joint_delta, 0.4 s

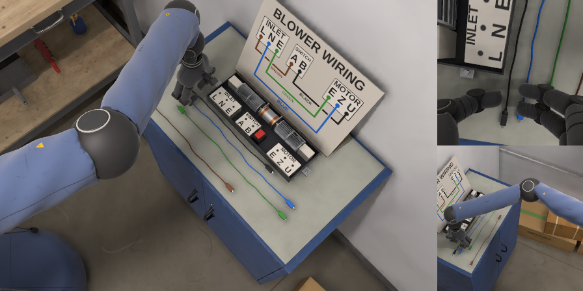R joints 86 23 -113 55 -67 10 -54, 974 -284 30, 0 -1 -100, -100 4 0, 21, tips 0 -23 158, 15 21 160, -15 21 160. Torso joints 901. Base. Camera 536 -736 1184, 28 23 -93, 63 -77 0

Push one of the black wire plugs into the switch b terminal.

R482485497474513502489501t500500500i500500500m500500500 B500500500
